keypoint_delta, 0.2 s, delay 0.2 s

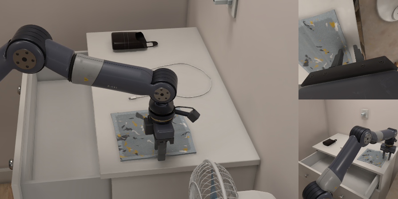R 48 920 1031, 0 100 3, 18 3 -98, 34. Camera 1897, 1 59 81, 100 -2 0

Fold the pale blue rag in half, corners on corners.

R499508500
